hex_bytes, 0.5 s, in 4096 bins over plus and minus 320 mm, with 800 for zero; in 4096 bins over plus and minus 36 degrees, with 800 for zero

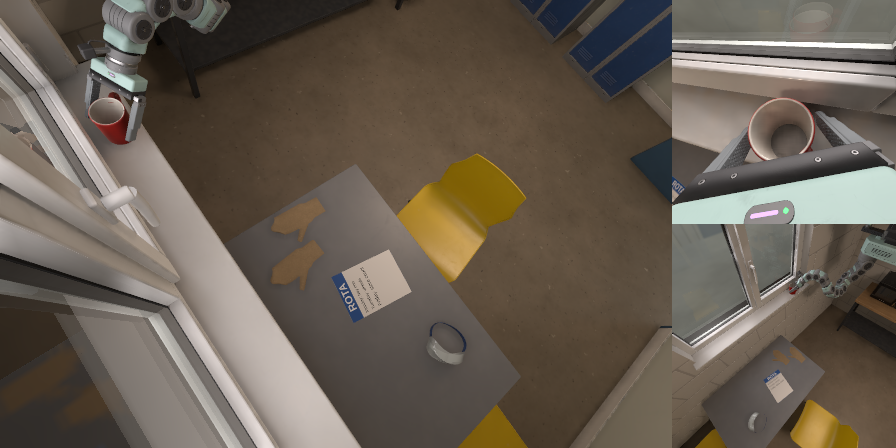R -410 839 506, -32 74 -59, -88 0 47, 104. Base. Camera 2171, 18 93 31, 98 -19 0

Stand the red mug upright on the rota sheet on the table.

7FF8018018008008006E0800800800
